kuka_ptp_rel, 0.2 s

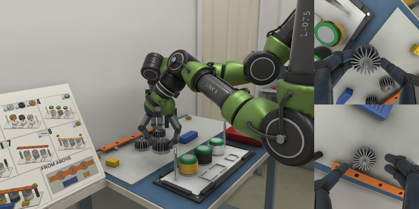R joints -28 31 67 -40 -93 -99, 635 -19 65, -1 0 -100, -54 84 0, 70, tips 0 -44 145, 12 43 147, -12 43 146. L joints -17 -5 118 -30 -84 -135, 477 157 81, 1 0 -100, 85 53 1, 47, tips 0 32 145, 12 -32 146, -12 -32 146. Torso joints 650. Base. Camera 2 701 375, 64 -73 -24, -75 -66 -4

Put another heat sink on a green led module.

R: PTP_REL {A1 0.17, A2 0.53, A3 -1.31, A4 0.03, A5 0.09, A6 1.20}
R: GRIP(70.0)
L: PTP_REL {A1 -6.76, A2 -2.94, A3 4.24, A4 0.08, A5 -1.60, A6 -0.46}
L: GRIP(32.7)
